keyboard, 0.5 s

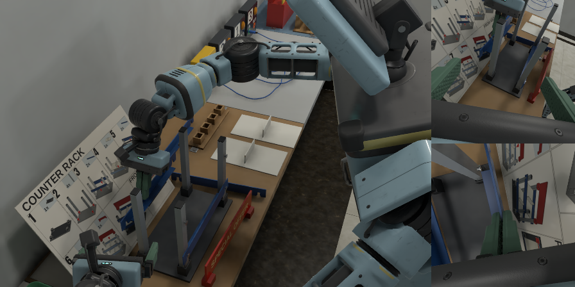R -189 843 859, -12 95 -29, -93 0 38, 3. L -183 722 588, 7 40 91, 100 1 -8, 110. Base. Camera 986, 0 62 78, 100 1 0

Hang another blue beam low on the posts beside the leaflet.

R> d3 f16 s1 x3
